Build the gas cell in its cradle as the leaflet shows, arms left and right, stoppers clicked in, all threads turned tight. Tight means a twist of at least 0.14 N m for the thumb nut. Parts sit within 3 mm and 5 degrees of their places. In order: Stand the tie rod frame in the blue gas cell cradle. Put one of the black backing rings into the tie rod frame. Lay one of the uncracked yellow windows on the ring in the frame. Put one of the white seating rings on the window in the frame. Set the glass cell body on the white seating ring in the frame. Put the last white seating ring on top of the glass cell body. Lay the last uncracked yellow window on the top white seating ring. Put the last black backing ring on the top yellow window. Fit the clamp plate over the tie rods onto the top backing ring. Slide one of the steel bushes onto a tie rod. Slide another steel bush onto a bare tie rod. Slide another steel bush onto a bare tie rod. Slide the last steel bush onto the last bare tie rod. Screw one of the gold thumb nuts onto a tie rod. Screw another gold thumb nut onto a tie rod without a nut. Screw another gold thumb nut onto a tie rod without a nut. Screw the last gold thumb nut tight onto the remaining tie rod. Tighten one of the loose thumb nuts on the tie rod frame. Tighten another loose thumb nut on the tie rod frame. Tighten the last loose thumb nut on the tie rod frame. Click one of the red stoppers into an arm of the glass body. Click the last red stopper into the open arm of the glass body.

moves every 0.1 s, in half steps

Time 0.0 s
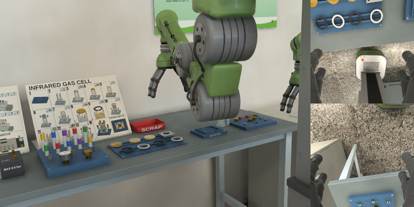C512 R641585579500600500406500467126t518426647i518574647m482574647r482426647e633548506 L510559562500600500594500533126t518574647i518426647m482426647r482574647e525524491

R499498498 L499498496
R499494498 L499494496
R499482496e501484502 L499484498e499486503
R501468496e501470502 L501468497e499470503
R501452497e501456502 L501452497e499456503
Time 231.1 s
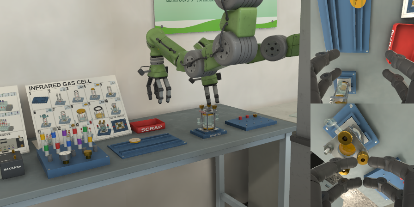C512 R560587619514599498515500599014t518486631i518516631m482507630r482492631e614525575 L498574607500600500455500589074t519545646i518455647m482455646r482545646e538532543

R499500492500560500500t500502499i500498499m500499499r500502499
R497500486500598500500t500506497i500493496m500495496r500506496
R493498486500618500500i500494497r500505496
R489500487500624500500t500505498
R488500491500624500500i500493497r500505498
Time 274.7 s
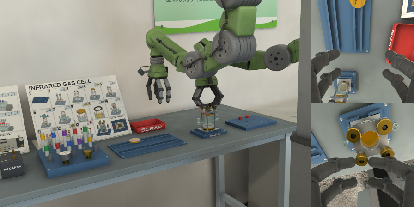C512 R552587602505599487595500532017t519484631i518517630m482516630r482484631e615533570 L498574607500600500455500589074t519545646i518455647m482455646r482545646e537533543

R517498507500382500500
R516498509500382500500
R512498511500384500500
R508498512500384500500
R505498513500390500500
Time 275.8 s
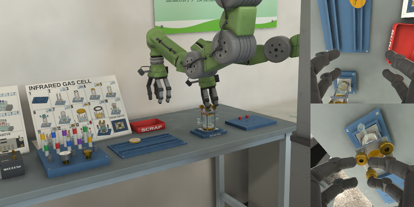C512 R555587606514599500499500600013t519486631i518515630m482514630r482486630e614525569 L498574607500600500455500589074t519545646i518455647m482455646r482545646e537533543

R502498499500504500500t500500499r500505500
R502500499500506500500t500499499i500500499m500495500r500504500
R502500499500510500500i500500499m500495500r500504500
R503500497501522502500i500501500r500505500
R501500491501560502500m500495500r500505500
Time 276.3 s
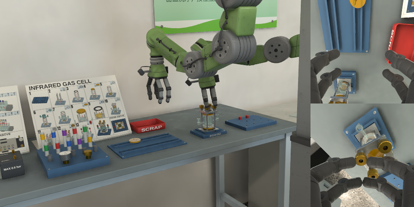C512 R555587606514599499512500599014t518484630i518514630m482507630r482492630e614526569 L498574607500600500455500589074t519545646i518455647m482455646r482545646e537533543

R499500485500598500500t500502500i500500501m500499500r500499500
R495498485500618500500t500504498i500495497m500496497r500503497
R491500486500624500500t500505498i500494497m500496497r500504497
R490500489500624500500t500505498i500494497m500495497r500505497
R487500492500624500500i500493497r500505498
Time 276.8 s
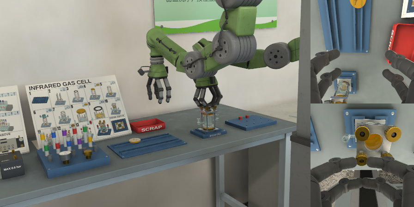C512 R552587602506599487592500539013t518485631i518514631m482506629r482493629e614532570 L498574607500600500455500589074t519545646i518455647m482455646r482545646e537533543

R486500496500624500500t500506497i500492496m500494497r500506497
R485500501500624500500i500491496m500494497r500507497
R487500505500624500500t500507497i500490495m500493496r500507496
R488500508501624502500
R489500512501624502500t500508496i500488494m500491495r500509495
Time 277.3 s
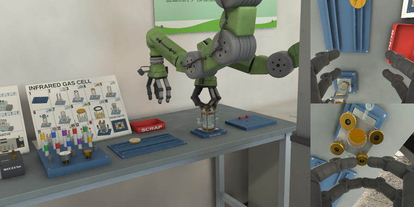C512 R547587603491599490576500435013t518486631i518514631m482506630r482494629e617540569 L498574607500600500455500589074t519545646i518455647m482455646r482545646e537533543

R492502513500626500500
R495502517500624500500t500508495i500486492m500490494r500510494
R500502517500624500500
R504502518500624500500
R506502517500624500500
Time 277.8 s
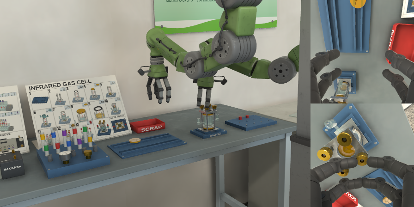C512 R546587607487599503475500403013t518486631i518515631m482506630r482494630e618545567 L498574607500600500455500589074t519545646i518455647m482455646r482545646e537533543

R510502516500624500500
R513502514500624500500
R517500511502624499500
R518500509502624499500
R521500505502624499500
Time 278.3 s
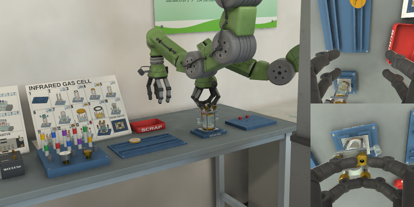C512 R549587611497599513402500479012t519486631i518514631m482506630r482494630e617547567 L498574607500600500455500589074t519545646i518455647m482455646r482545646e537533543

R522502501500624500500
R520502497500624500500
R519500493500624500500
R518500490500624500500
R515500488500624500500
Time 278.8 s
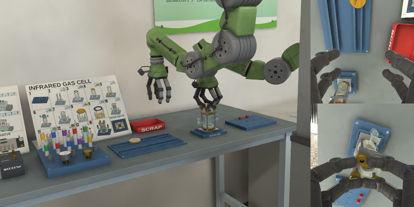C512 R554587609510599508438500578012t519486631i518514631m482506630r482494630e613546568 L498574607500600500455500589074t519545646i518455647m482455646r482545646e537533543

R512500485500624500500
R509500484499616498500
R505500490499576498500
R503500497500530500500
R504500499
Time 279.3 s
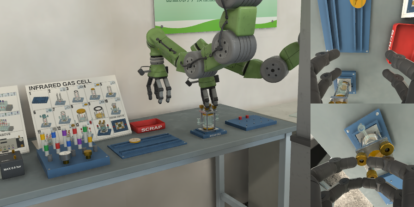C512 R555587606514599500500500600012t519486631i518514631m482506630r482494630e611544570 L498574607500600500455500589074t519545646i518455647m482455646r482545646e537533543

hold
Rt500507496i500490494m500492495r500508495
Rt500502499i500496499m500497499r500503499
R503498501500492500500t500499500i500501500m500501500r500499500
R503498508500452500500t500498500
R500498513500410500500t500498500i500503500m500502500r500498500
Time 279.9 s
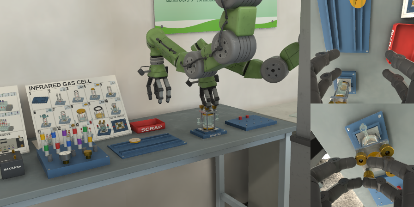C512 R555587608513599503478500598014t519484631i518514631m482507630r482492630e612544570 L498574607500600500455500589074t519545646i518455647m482455646r482545646e537533543

R498498511500388500500t500497500i500504500m500502500r500498500
R493498511500384500500t500496500i500504500m500504500r500496500
R491498510501382502500t500499500i500501500m500508500r500493500
R488498508501382502500t500501500i500499500
R489500504500382500500t500503500r500495501
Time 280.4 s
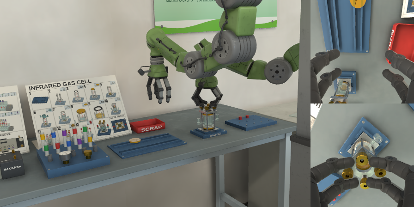C512 R552587611504599513405500530019t519482631i518517631m482514630r482486630e614546567 L498574607500600500455500589074t519545646i518455647m482455646r482545646e537533543

R486498503502384499500
R487498498501384502500
R485498495501384502500
R488500491500382500500
R490498489500382500500
